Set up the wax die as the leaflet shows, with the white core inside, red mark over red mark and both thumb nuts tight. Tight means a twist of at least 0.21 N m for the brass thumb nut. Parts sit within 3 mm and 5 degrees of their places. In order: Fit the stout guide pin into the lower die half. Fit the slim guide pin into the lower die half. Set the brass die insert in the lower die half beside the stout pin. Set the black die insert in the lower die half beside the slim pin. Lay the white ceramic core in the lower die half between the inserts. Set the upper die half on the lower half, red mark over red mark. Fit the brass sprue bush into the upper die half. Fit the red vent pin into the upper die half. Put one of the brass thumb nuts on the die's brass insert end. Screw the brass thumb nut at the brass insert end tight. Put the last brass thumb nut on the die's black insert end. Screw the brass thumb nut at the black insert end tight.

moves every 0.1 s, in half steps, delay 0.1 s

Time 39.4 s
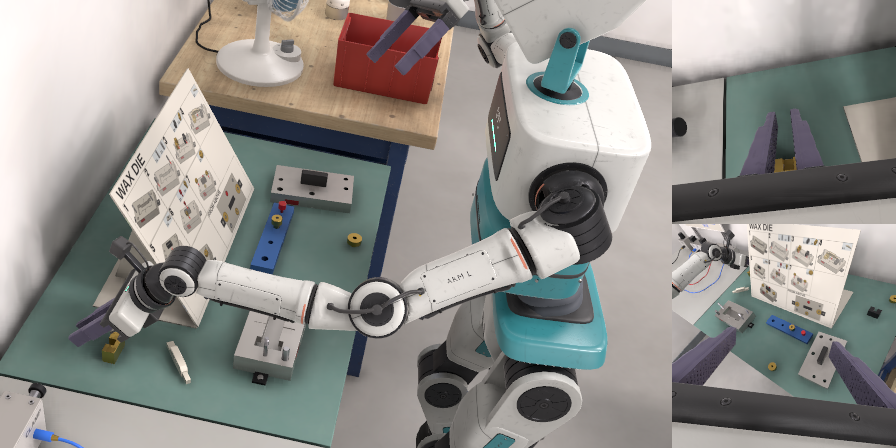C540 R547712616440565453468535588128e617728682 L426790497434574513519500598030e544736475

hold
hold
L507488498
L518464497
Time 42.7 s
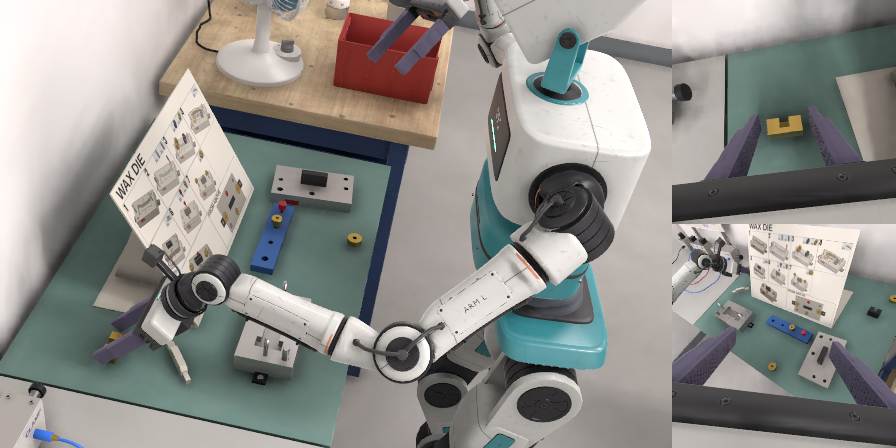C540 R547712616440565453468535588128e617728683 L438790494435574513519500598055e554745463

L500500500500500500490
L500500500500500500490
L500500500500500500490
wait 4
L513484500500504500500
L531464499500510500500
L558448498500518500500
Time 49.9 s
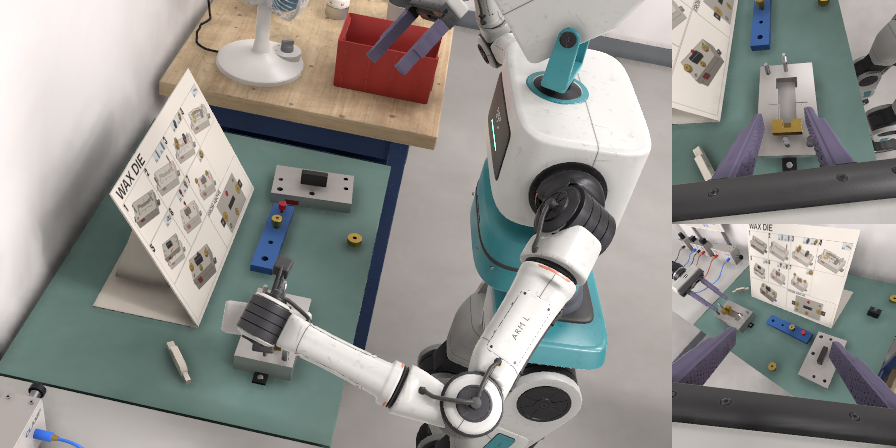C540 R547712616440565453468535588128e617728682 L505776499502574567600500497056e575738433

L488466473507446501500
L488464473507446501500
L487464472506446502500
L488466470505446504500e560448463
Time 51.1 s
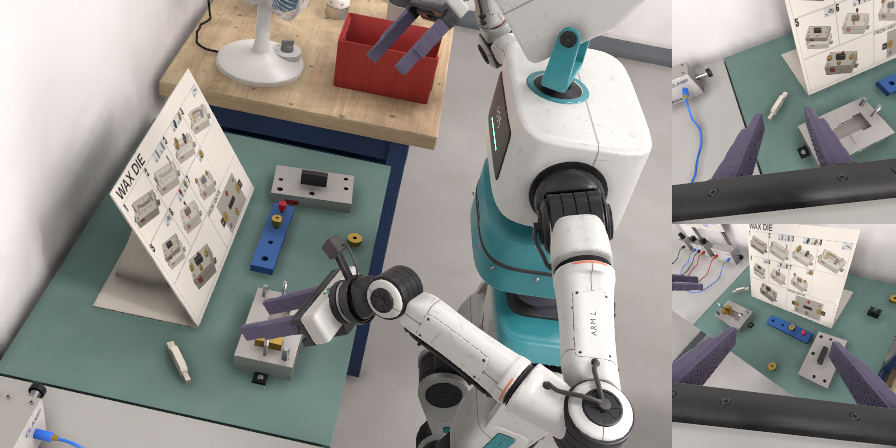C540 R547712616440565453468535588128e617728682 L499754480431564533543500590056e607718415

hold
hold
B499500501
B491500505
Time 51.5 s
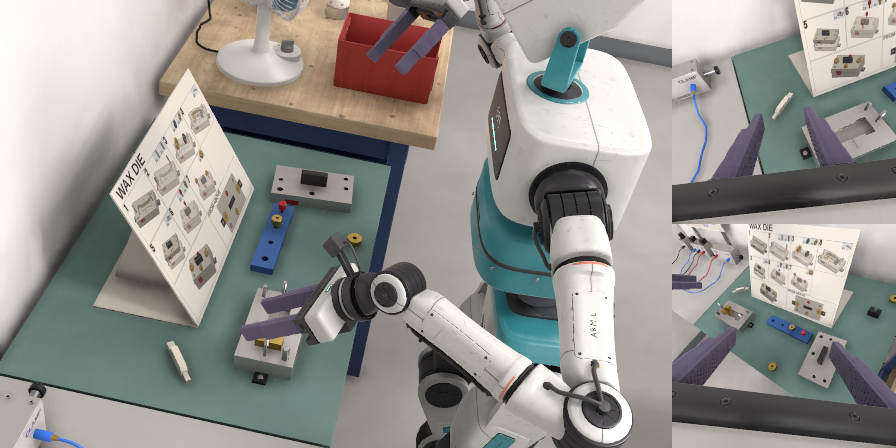C540 R547712616440565453468535588128e617728682 L499754480430564531541500591056e606719415

B479500511
B471500515
B475500513
hold
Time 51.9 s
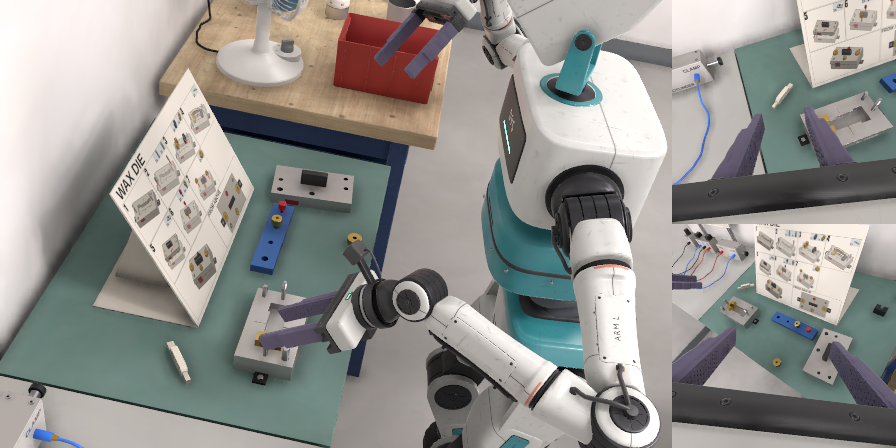C540 R553712613441565451466535587128e621728682 L508754476429564529538500592056e618719414

hold
hold
hold
hold
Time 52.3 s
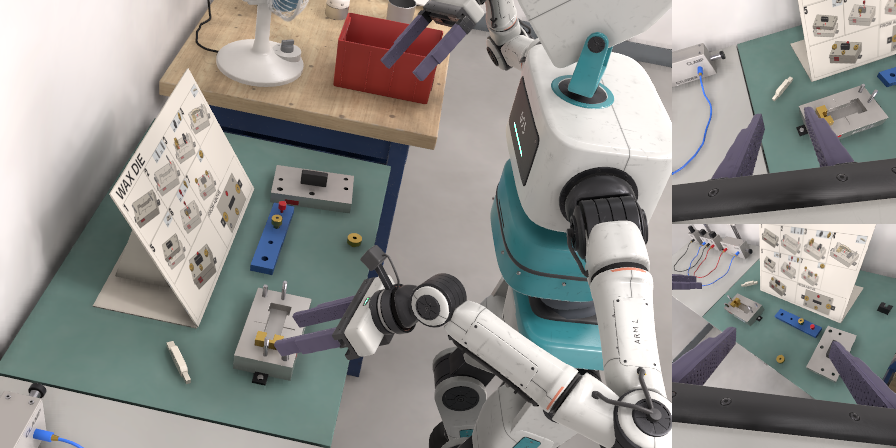C540 R555712612442565451465535587128e623728681 L512754474429565528537500593056e622719414

hold
hold
hold
R496504502500500500460
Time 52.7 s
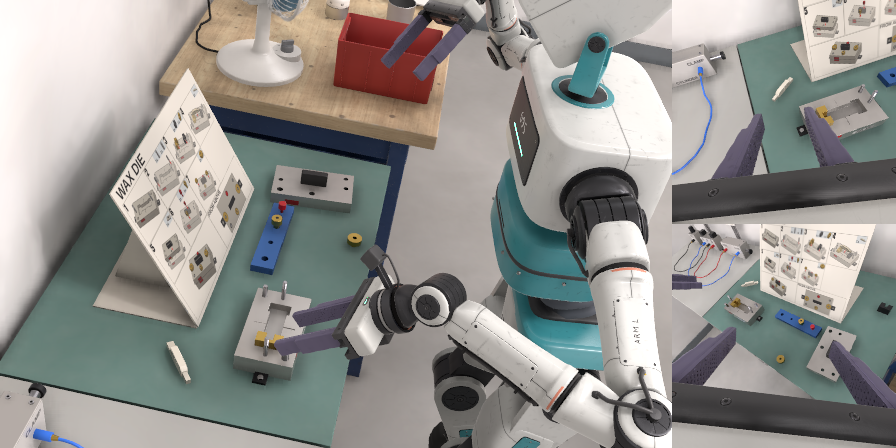C540 R555712612442565451465535587128e623728681 L512754474429564528537500593056e622719413

R473522512503502502460
R448542523507504503460
R431554529509506505500
R423560533511508506460
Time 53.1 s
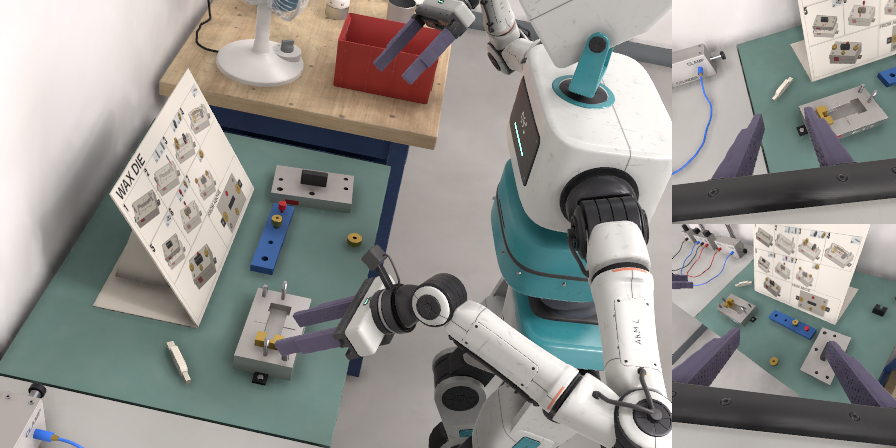C540 R549717614441565453466532588107e623730680 L512754474429564528537500593056e622719413

R421562534512510507470
R420564536512510507500
R420564536512508507500
R420562536512508507500
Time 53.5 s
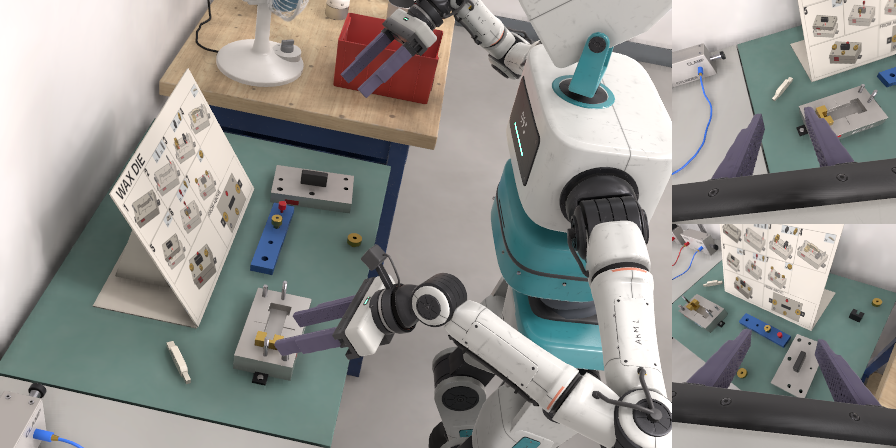C540 R532730621436566462470524592088e625732679 L512754474429564528537500593056e622719413

R419562535512508507500
R419562535512508507500
R420562536512508507500
R420560536511508506500
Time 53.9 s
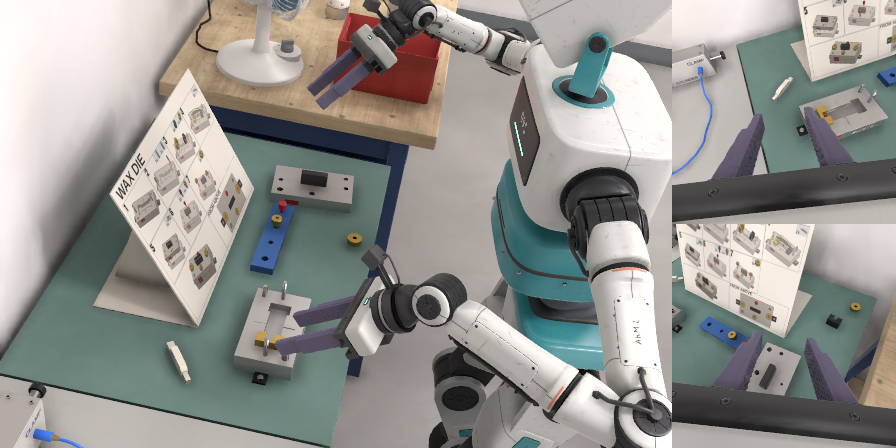C540 R515745629431567471474514595058e622731680 L512754474429564528537500593056e622719413

R419560535511510506500
R418560532511514506500
R422558530510516503500
R428552527507518501500
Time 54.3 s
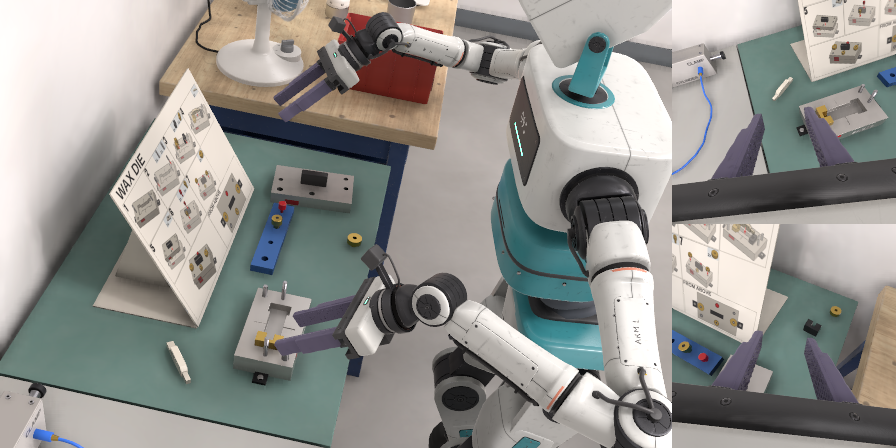C540 R497758636427566482480505598058e612738675 L512754474429564528537500593056e622719413

R433546523504522498500
R437542521504526495500
R438540520502532491500
R439538515500536490500
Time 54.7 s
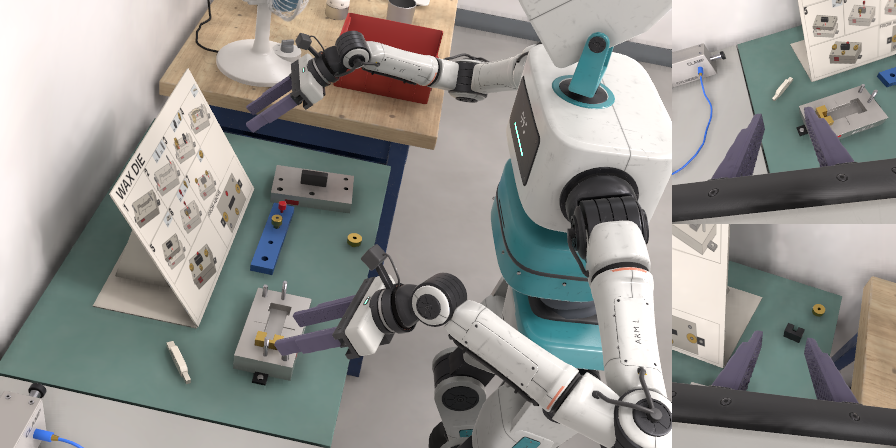C540 R482769642427568496496501600058e600745666 L512754474429564528537500593056e622719413

R442536512500536490500
R450530511502532491500
R471516508501520496500
R490502503
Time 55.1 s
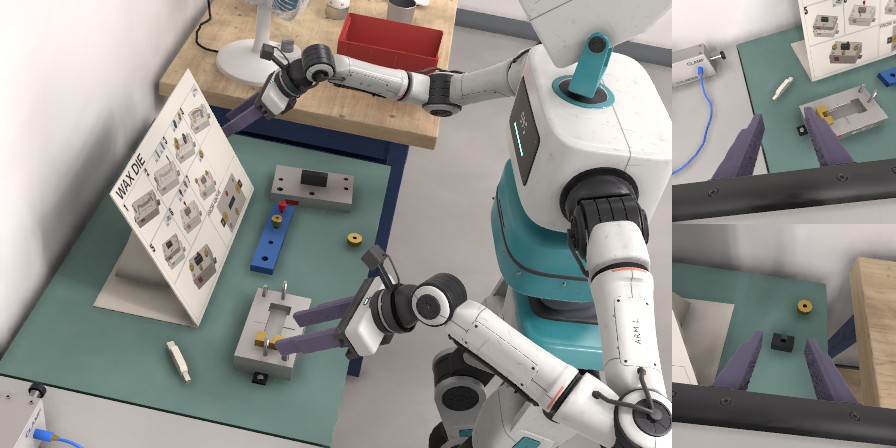C540 R470777645434574514520500598058e585747654 L512754474429564528537500593056e622719413

hold
R498498499500500500500
hold
R498504499
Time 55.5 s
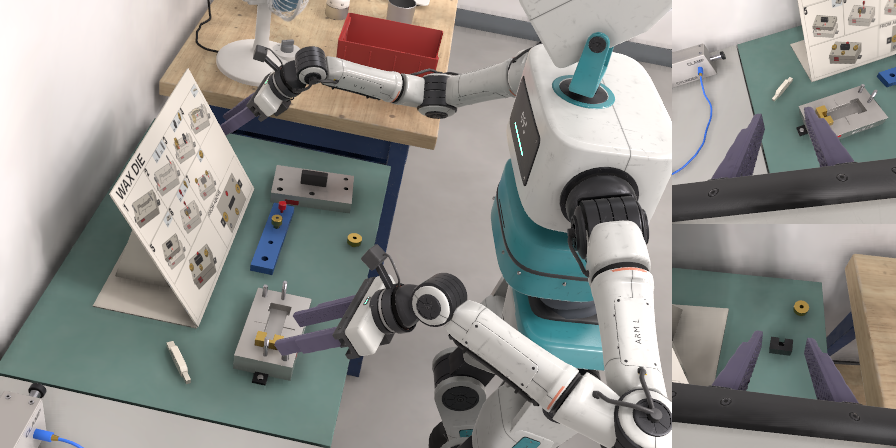C540 R469778645435574516524500597058e583747652 L512754474429564528537500593056e622719413

R492522501e497498500
R483540502e494494501
R481542505e493496497
R485536503
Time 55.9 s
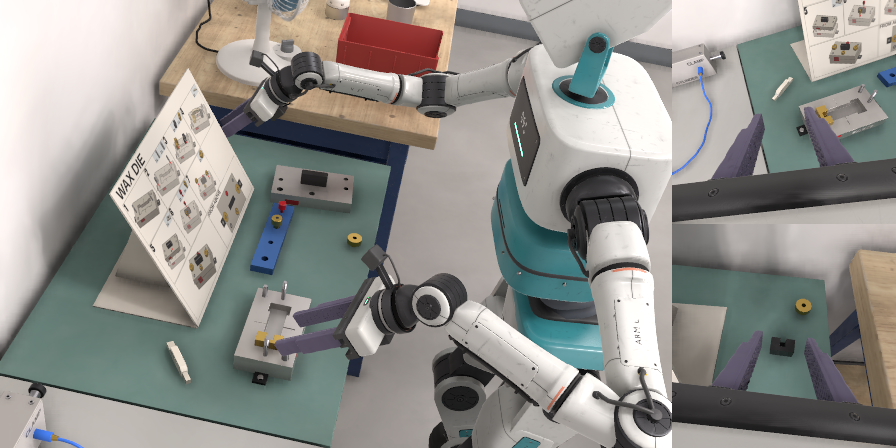C540 R467782645435574516524500597058e582746652 L512754474429564528537500593056e622719413

R488530503
R490524503
R494514501
hold
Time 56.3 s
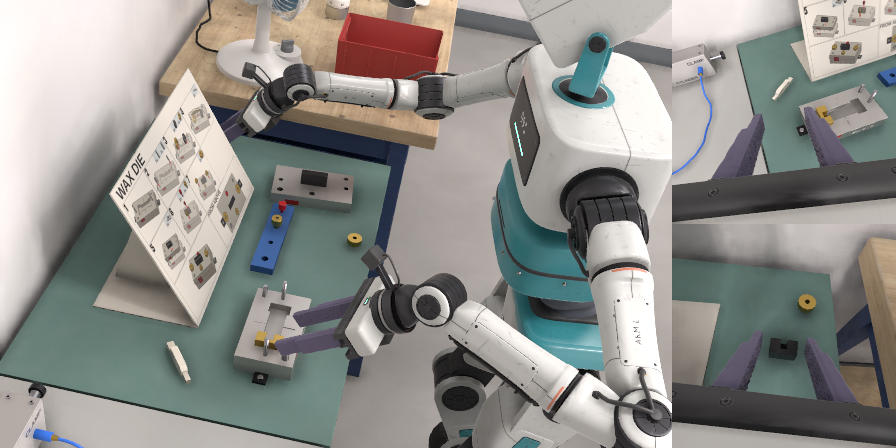C540 R464789646435574516524500597058e581747650 L512754474429564528537500593056e622719413

R500500500
R500500500500500500460
R500500500500500500460
R500500500500500500460
hold
R500500500500500500460
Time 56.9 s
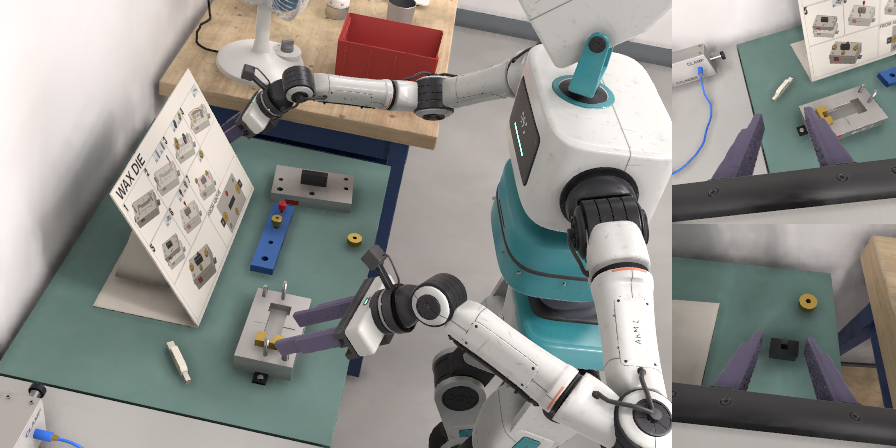C540 R464790646435574516524500597048e581747650 L512754474429564528537500593056e622719413

R500500500500500500490
R500500500500500500490
R500500500500500500490
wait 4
R506480492500498500500
R515460481500494500500
R530442465500488500500
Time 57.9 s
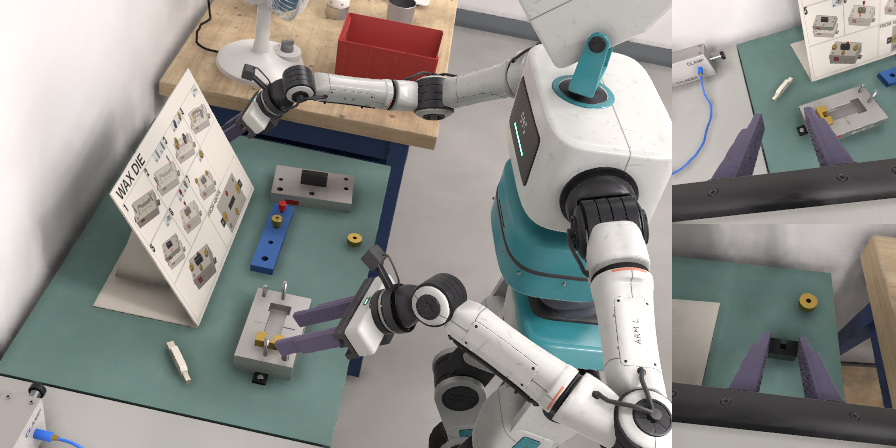C540 R464789645435574515523500597038e581747650 L512754474429564528537500593056e622719413

R544434451500484500500
R550432440498480499500
R550434437498478499500
R548438431500476500500
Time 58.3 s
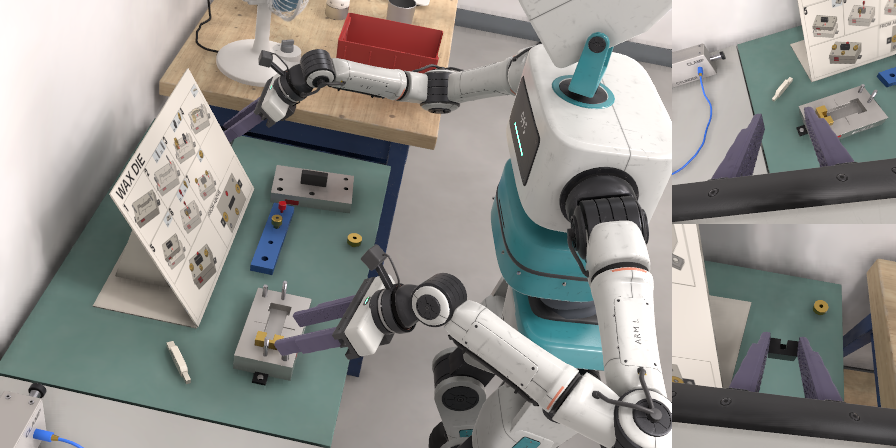C540 R473775635433574508512500599038e585745656 L512754474429564528537500593056e622719413

R545446421500472500500
R540460409500468500500
R534474399500464500500
R528488394498462499500
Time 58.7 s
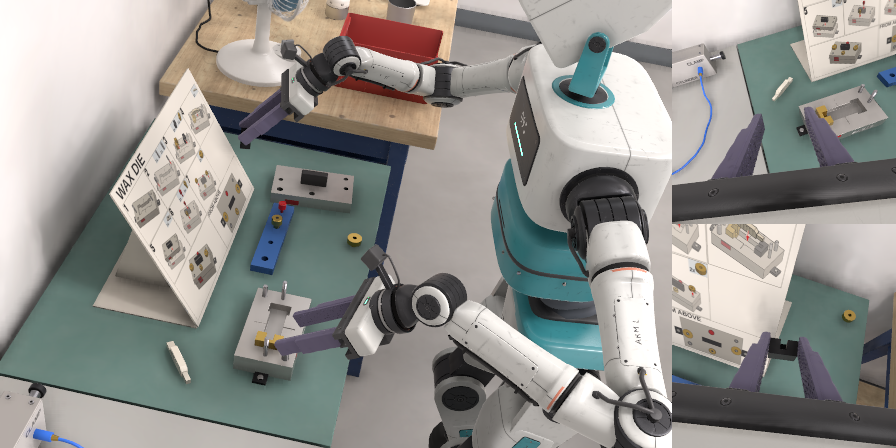C540 R483764618433574494491500600038e586744658 L512754474429564528537500593056e622719413

R525496392498460499500
R523498391500458500500
R523498391500458500500
R525498392500460500500
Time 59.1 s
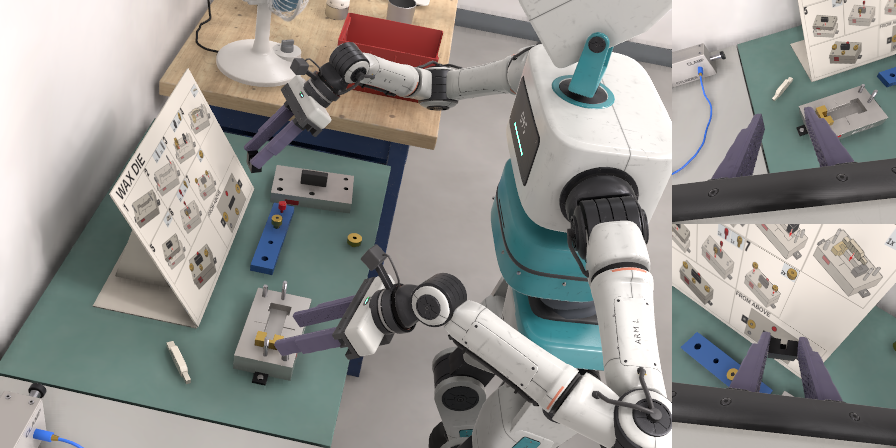C540 R489762595438575475462500593038e583744655 L512754474429564528537500593056e622719413

R525498392499460502500e476508463
R525498392497460500500e474508459
R526500393498460499500
R528500394500460500500
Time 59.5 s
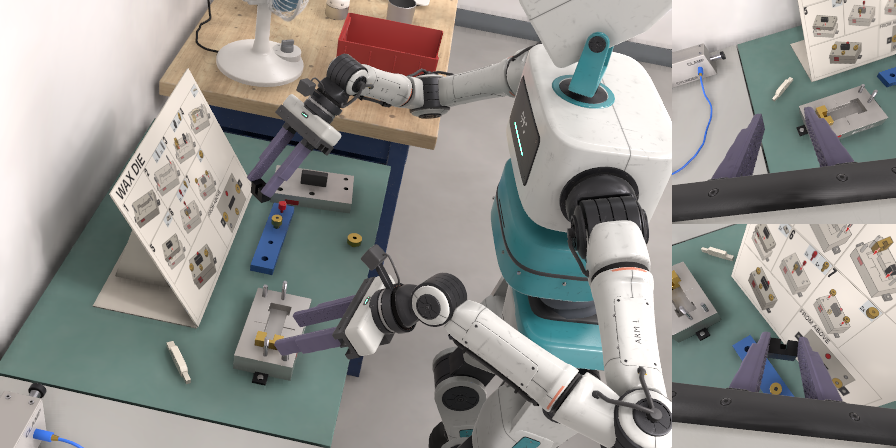C540 R494762571449574457436500577038e577745647 L512754474429564528537500593056e622719413

R528500394500460500500
R527498396499460502500
R527498396499460502500
R528498397500460500500
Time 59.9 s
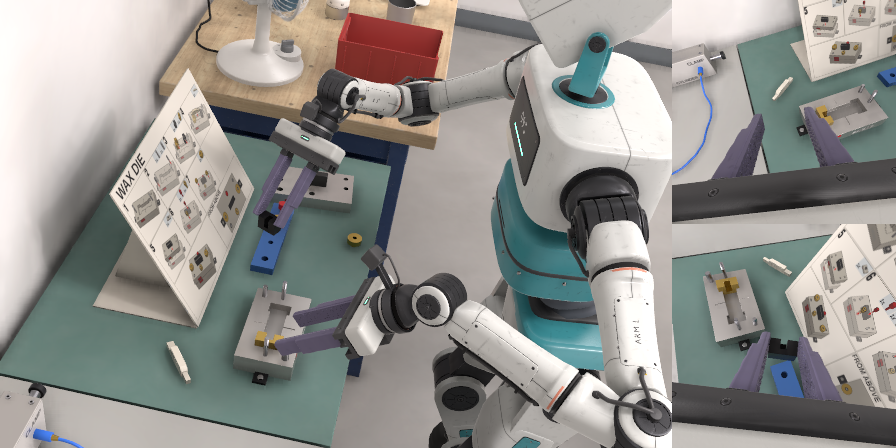C540 R500762548464575444416500554038e570744636 L512754474429564528537500593056e622719413

R527500399500460500500
R525510408499464502500e478494434
R522522421499470502500
R517538447500480500500
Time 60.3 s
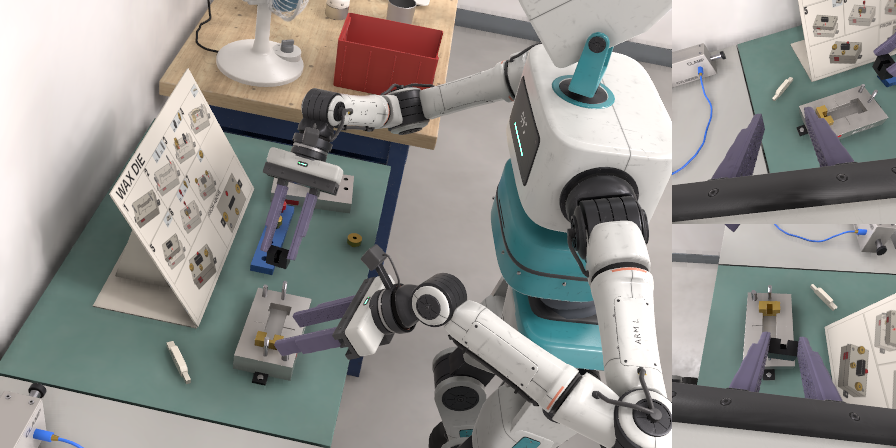C540 R506763526482575436404500527038e563742622 L512754474429564528537500593056e622719413

R508550471500488500500
R503558490
R501554498
R500540503
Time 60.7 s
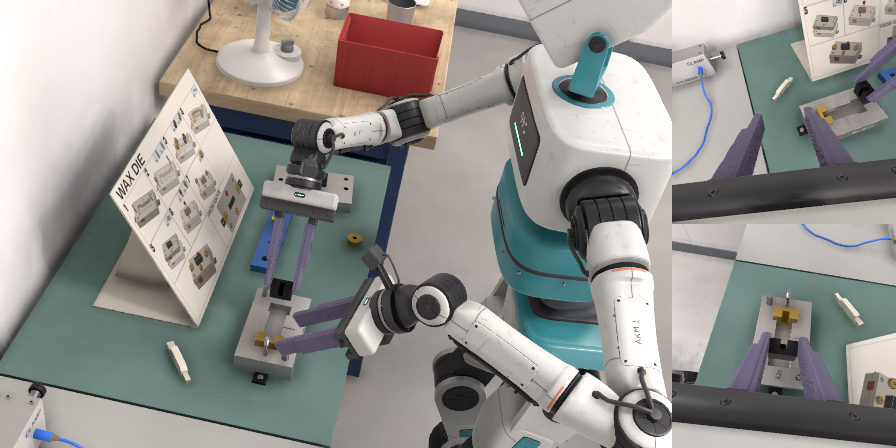C540 R508774518489575434401500516038e564744616 L512754474429564528537500593056e622719413

R500522500
R500508500
hold
hold
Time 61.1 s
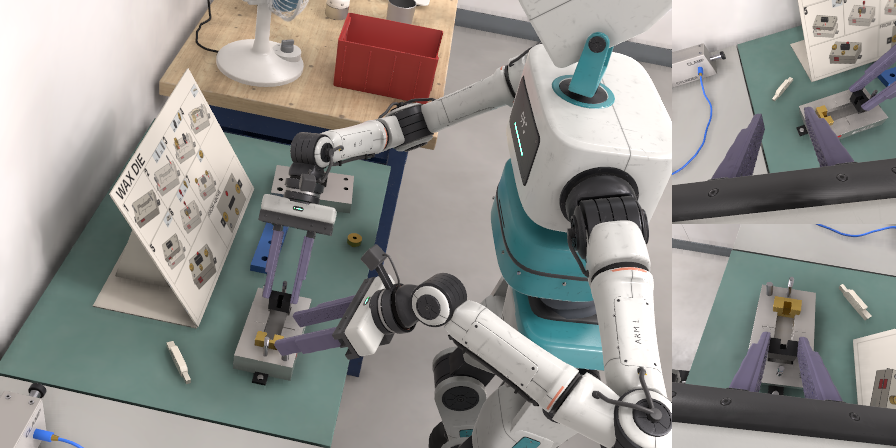C540 R508780518489575434401500516038e565746616 L512754474429564528537500593056e622719414

R500502503
R501502506
R502502504498500499500
hold
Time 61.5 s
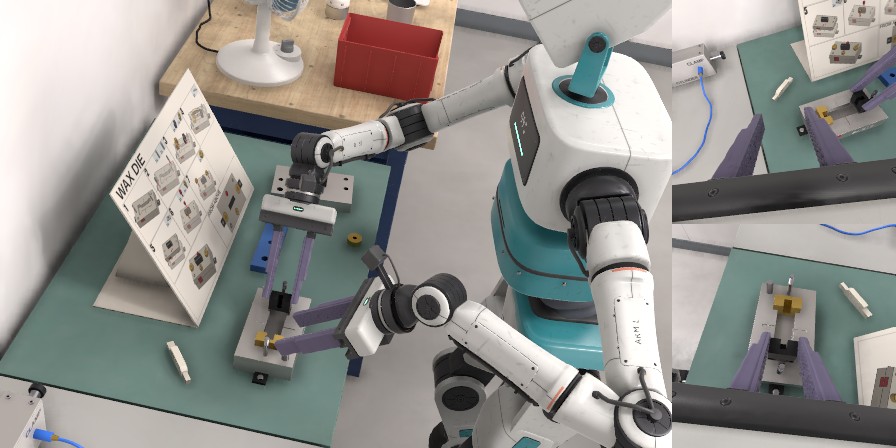C540 R509780518489575434401500516038e566746617 L512754474429564528537500593056e622719413

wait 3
R499502502
R500504500
R500506500
R500504500
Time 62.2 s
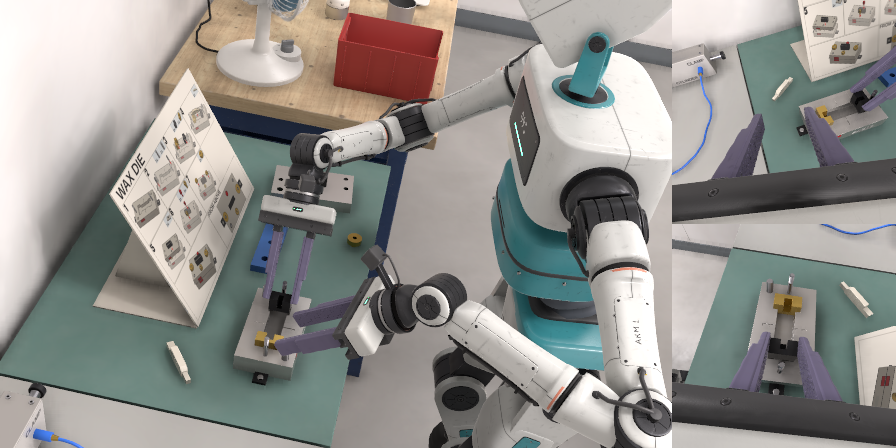C540 R509781519489574434401501516038e566747617 L512754474429564528537500593056e622719413

R500504500
R500506500
R500508500
R500508500
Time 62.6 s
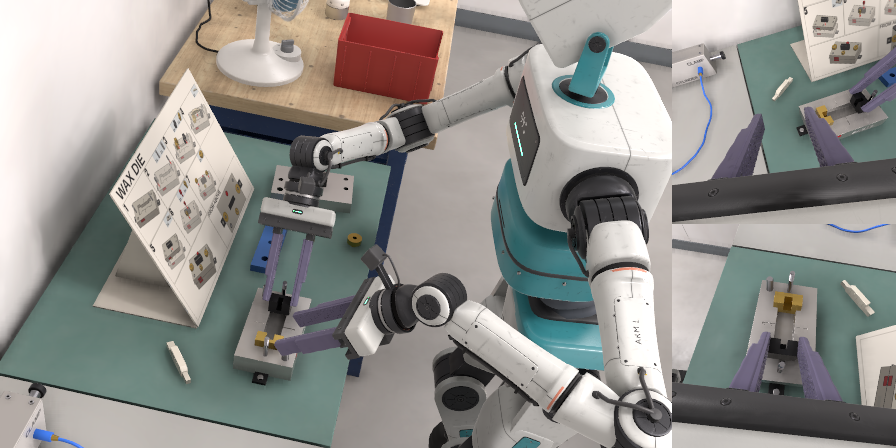C540 R509782518489574434401500516038e566747617 L512754474429564528537500593056e622719413

R500510500
R500510500
R500506500
R500504500
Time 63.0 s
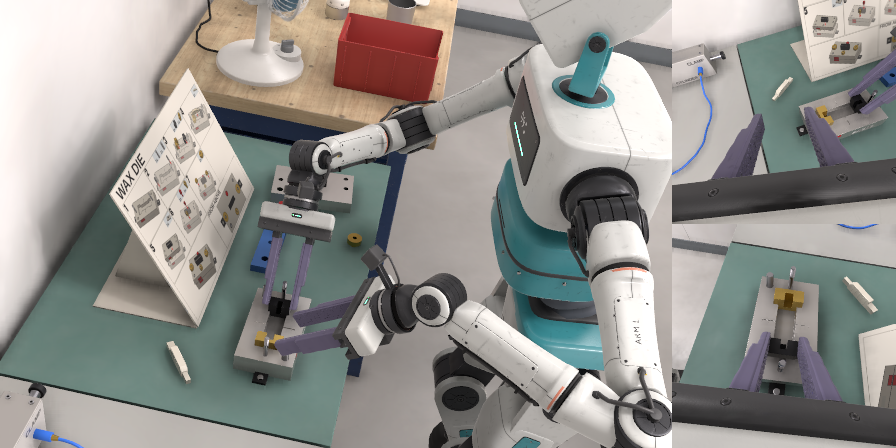C540 R509784518490574434401501516038e567748617 L512754474429564528537500593056e622719413

hold
hold
R500502500500500500510
hold
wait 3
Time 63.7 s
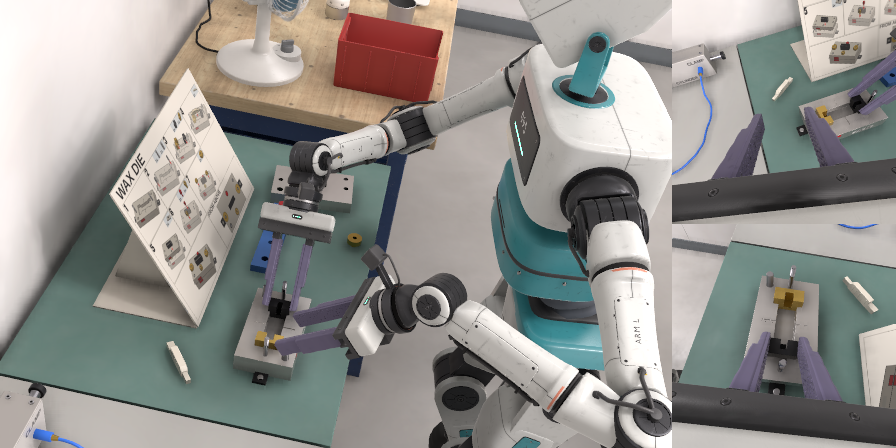C540 R509785518489574434401500516038e567748617 L512754474429564528537500593056e622719413

hold
hold
hold
R500484503 L482510506500508500476
R501468506 L466522511498516499500e461478497
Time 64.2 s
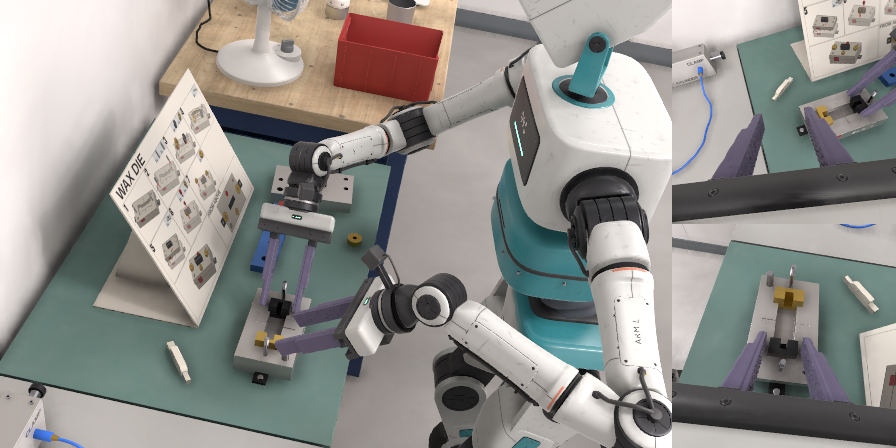C540 R509785518489574434401500516048e567748617 L512754475429564529538500593056e622719413

R500462513500502500500 L455526508498520499500e458528510
R502464540500510500500 L443534513501526498500e448582530
R505464568499520502500e524514560 L431544522500534497500e427594547
R506468589497526500500 L424548528498538499500
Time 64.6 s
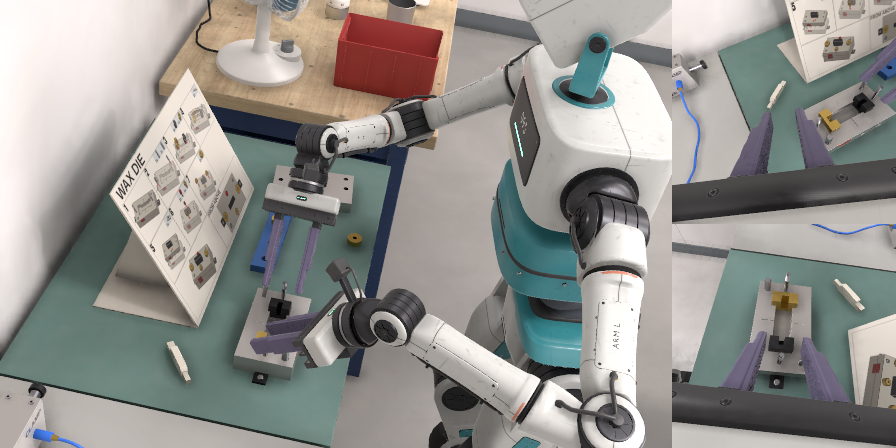C540 R509776525485574434402500522048e566747621 L500761477437566541554499584032e612724416

R505470599494528501500 L424548528497538500500
R506472602496528502500 L427546524497534500500
R507472603497528500500 L433542520496532499500
R506476605497530500500 L439540515496530499500
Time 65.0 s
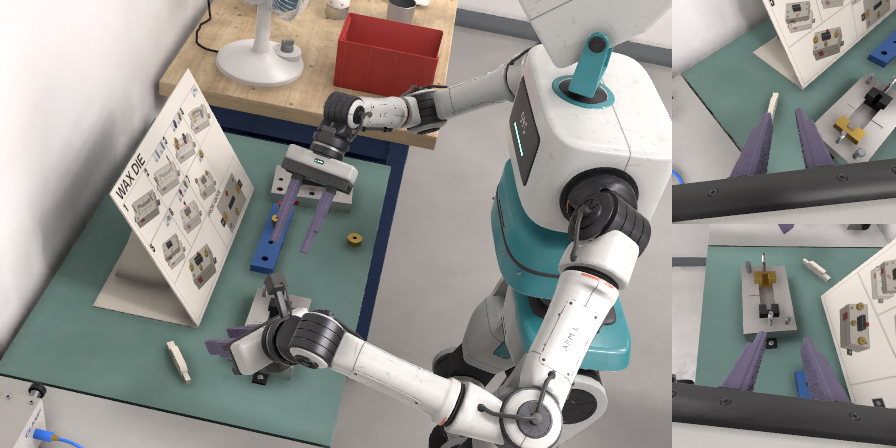C540 R510770546470572437409499542048e575750639 L484771483451567556575499566032e592738429

R506480605497530500500 L443536513497526500500
R508482606496530502500e563496566 L450534511497522500500
R506482607496530502500 L458528510497518500500
R506484607496530502500 L476516504497510500500
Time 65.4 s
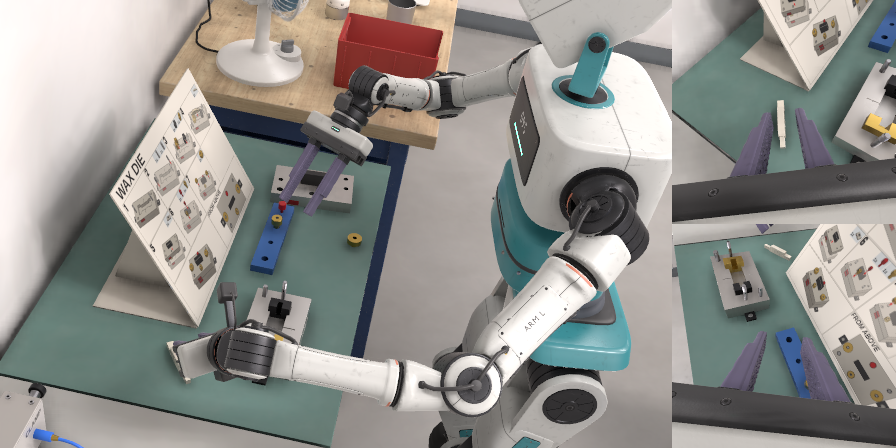C540 R512765569455570444421500562048e588749655 L472779487464568564587499549032e574738443

R506484607498530503500 L493508499
R508482606499530502500
R506482607499530502500
R508482609498530503500 L500500497500500500500
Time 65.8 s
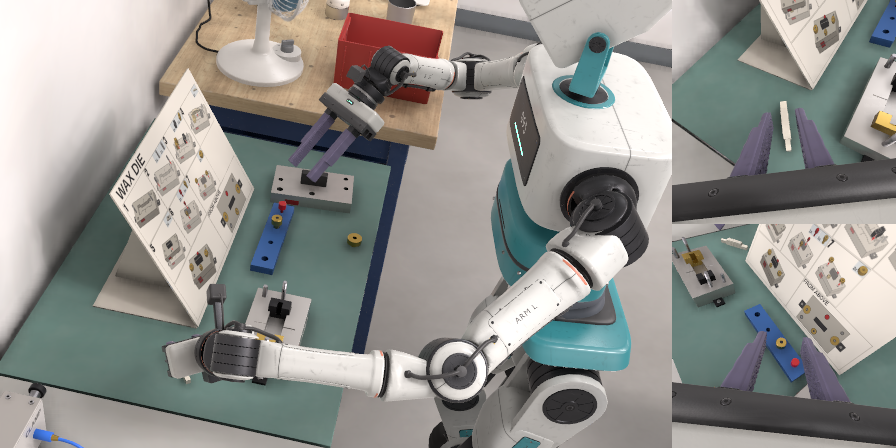C540 R513761593442568454438500578048e603743669 L471780487466568565588500547032e569736447

R508480609498530503500
R508478609499530502500
R508478606500530503500e565444531
R507480590499526504500e557460518
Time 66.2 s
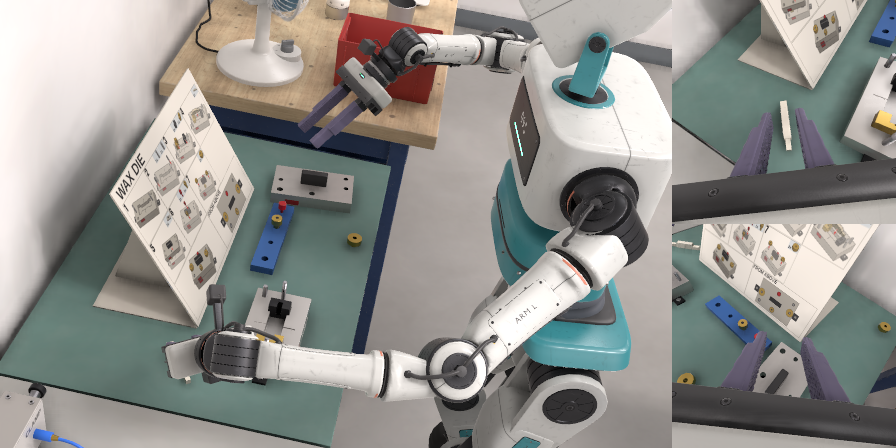C540 R515756617432566467457500590048e619731680 L471780487466568565588500547032e569736447

R507484572500520503500e546486506
R503492544500512500500e526502500
Re507500501
hold
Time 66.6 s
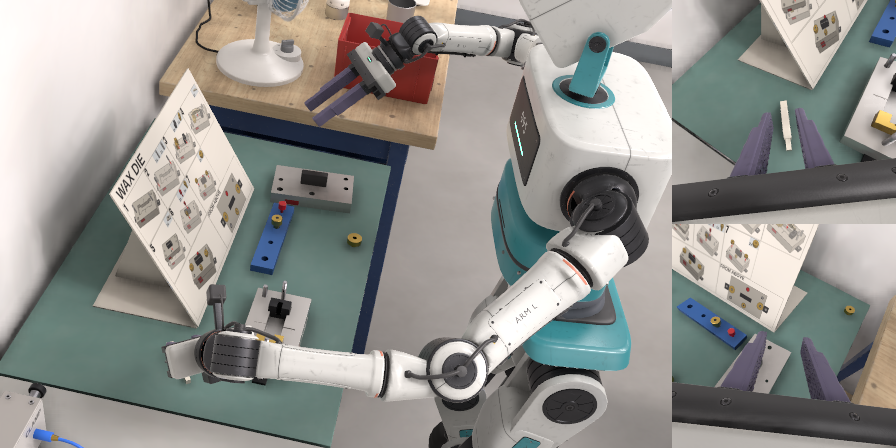C540 R516754630427564475468501595048e629726682 L471780487466568565588500547032e569735447

hold
L495520509
L489540517
L488544521
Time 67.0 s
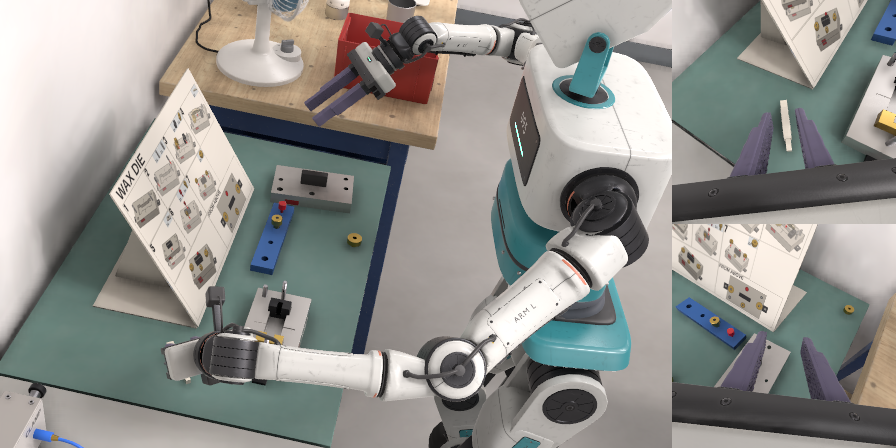C540 R516754630427564476468500595048e629726682 L470783488466568565588500547032e568736448

L491534518
L494528513
L495524509
L495514506
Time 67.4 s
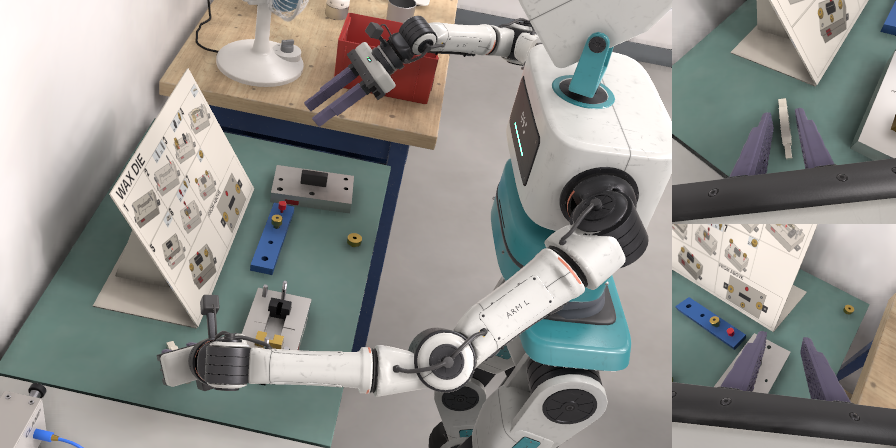C540 R516754630428564476468500595048e629726682 L468790492466568565588500547032e566737453

hold
L500500500
L501500498500500500468
L501502498
hold
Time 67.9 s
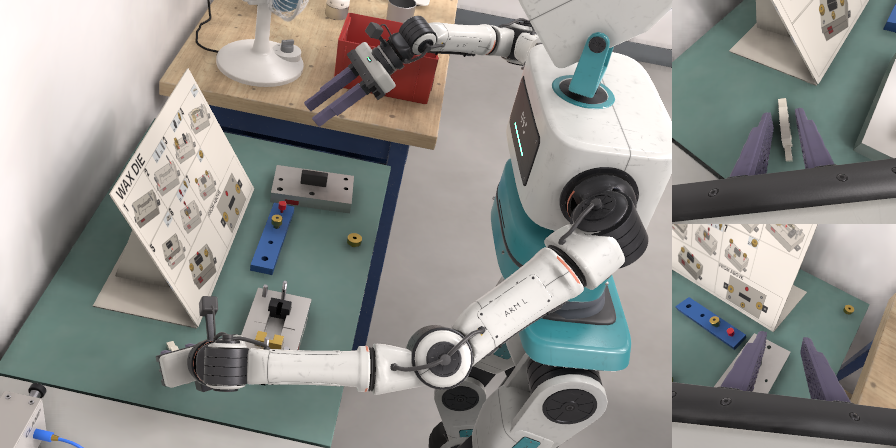C540 R516754630428564476468500595048e629726682 L468792492466568565588500547032e565737454

hold
hold
hold
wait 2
L502484501498490499500
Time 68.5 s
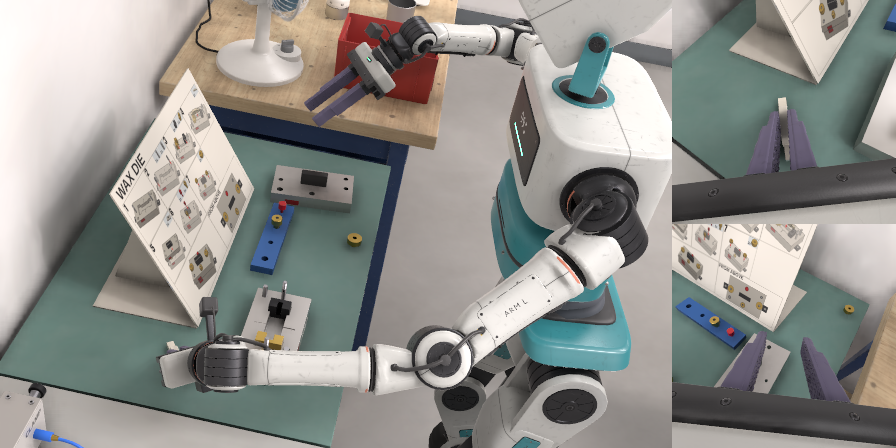C540 R516754630428564476468500595048e629726682 L468792492466568565588500547011e565737454

L506468505498478499500
L512464507500466500500
L517468511502456501500e563530453
L520468513502450501500
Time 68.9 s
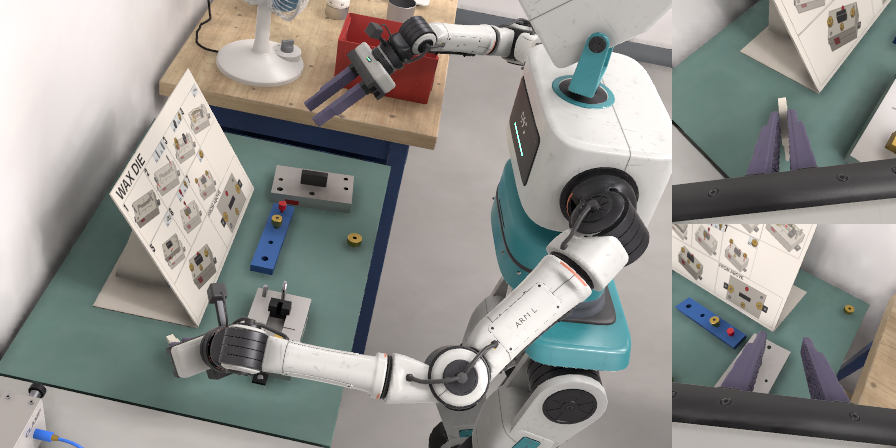C540 R516754630428564476468500595048e629726682 L469787493457569558580500560011e573741447

L522462515502446501500
L525464517503442500500
L525470517503440500500
L524478514501440498500
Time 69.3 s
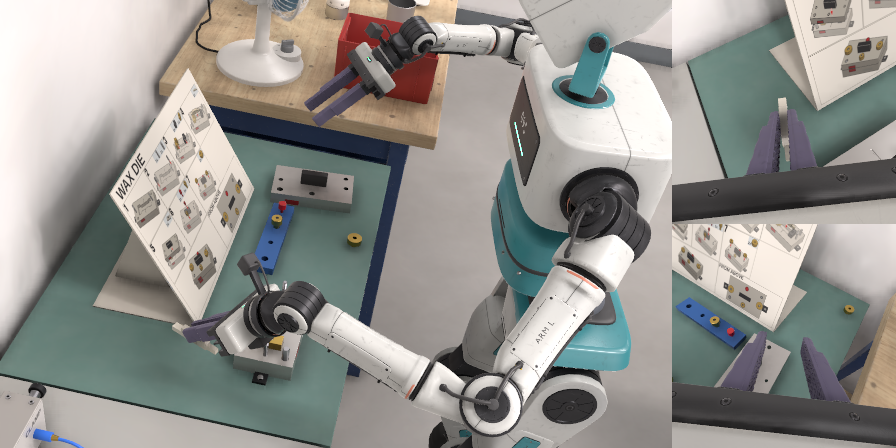C540 R516754630428564476468500595048e629726682 L474779496437569536550501587011e584745440

L524482509500440500500e497544552
L523488506500446500500e492538555
L521494509500454500500e471490518
L518500509500460500500e443434478
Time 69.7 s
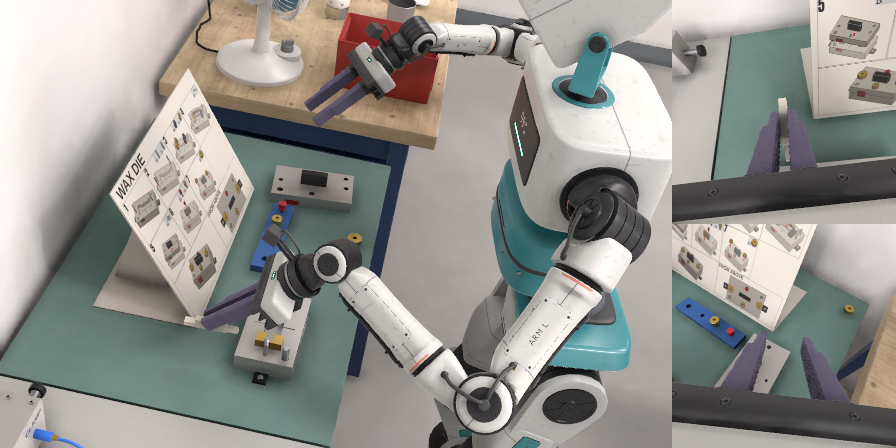C540 R516754630428565476468500595048e629726682 L479775498427568507509500600011e584753449

L520502503501458498500e428410478
L529504502502448497500e423420513
L535502505501442498500e427448549
L537500509498440499500e437472573
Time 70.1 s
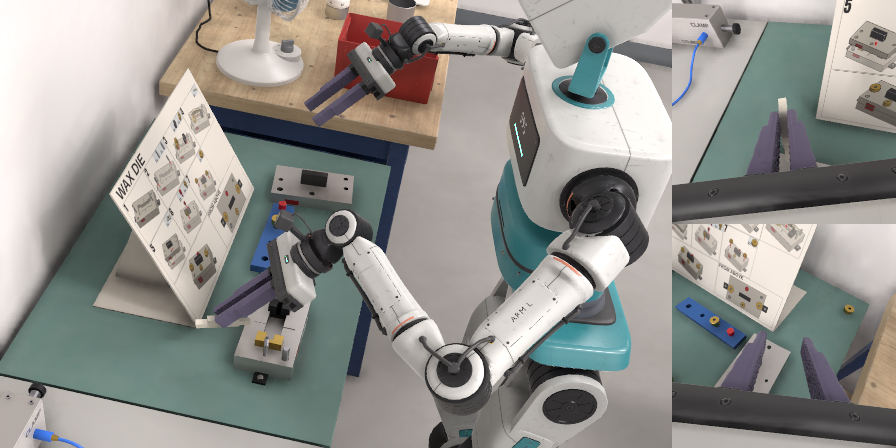C540 R516754630428565476468500595048e629726682 L484775500429568482475499597011e570737447

L537502512500440497500e442476582
L538502513501440498500e447472586
L540502514500440500500e454468583
L542502518501440498500e454444583
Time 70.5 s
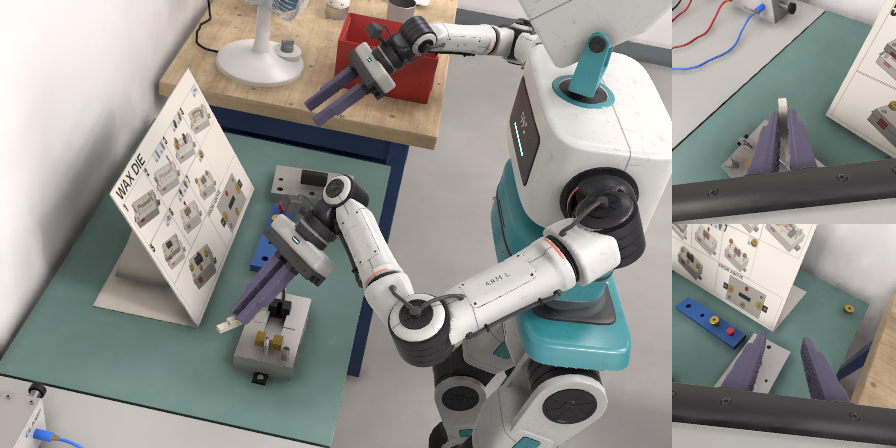C540 R516754630428565476469500595048e629726682 L492776502444568453436500576011e557731464

L542502518501440498500e455416579
L542502515500440500500e465416579
L540500514500444500500e480440573
L534500515503452500500e490460561
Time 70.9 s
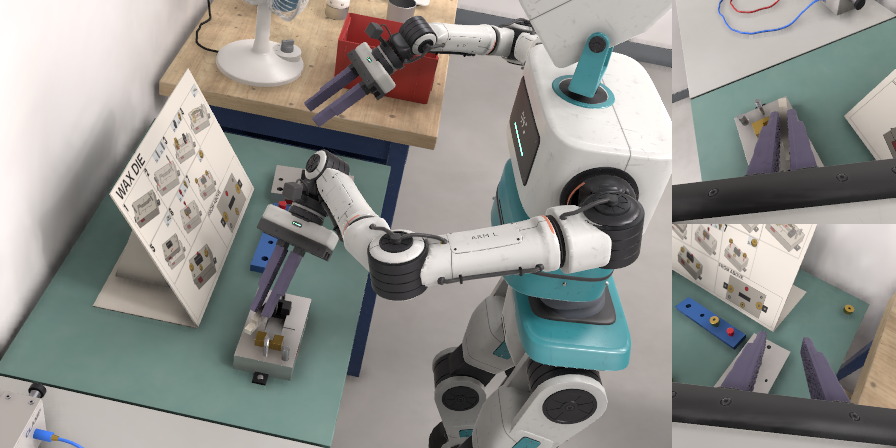C540 R516754630428565476469500595048e629726682 L501776505470567433409500541011e548716482

L524506512503468500500e496476540
L512512507501486498500e498490524
R500500500 L504514501e499494507
Le499496502
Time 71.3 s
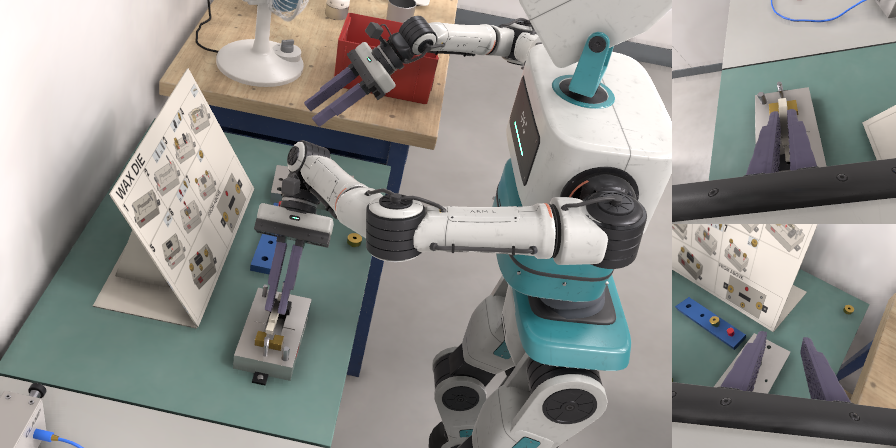C540 R516754630428565476468500595048e629726682 L507777508488568427401500516011e547711492

hold
hold
hold
L500504500
L500508500
